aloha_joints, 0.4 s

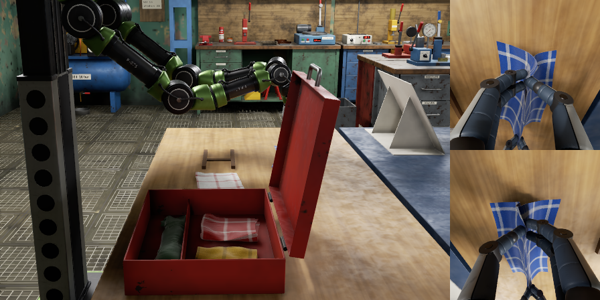R joints -10 43 64 -9 -68 -166, 766 -112 90, 0 0 -100, -100 6 0, 0, tips 0 -7 147, 12 10 147, -12 8 147. L joints -12 46 59 -6 -65 -171, 777 87 90, 0 0 -100, 100 -6 0, 0, tips 0 8 145, 12 -5 146, -12 -5 147. Torso joints 611. Base. Camera 517 -1877 545, 0 96 -27, 100 0 0
[-0.206, 0.795, 1.027, -0.109, -1.129, -2.980, 0.00, 0.000, 0.008, 0.145, 0.012, -0.005, 0.146, -0.012, -0.005, 0.147, -0.182, 0.742, 1.123, -0.164, -1.179, -2.894, 0.00, 0.000, -0.007, 0.147, 0.012, 0.010, 0.147, -0.012, 0.008, 0.147, 0.611, 0.000, 0.000, 0.000]

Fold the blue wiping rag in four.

[-0.198, 0.826, 1.119, -0.112, -1.253, -2.980, 0.00, 0.000, -0.008, 0.137, 0.012, 0.007, 0.141, -0.012, 0.008, 0.141, -0.190, 0.798, 1.170, -0.150, -1.279, -2.924, 0.00, 0.000, 0.013, 0.136, 0.012, -0.006, 0.140, -0.012, -0.007, 0.141, 0.611, 0.000, 0.000, 0.000]
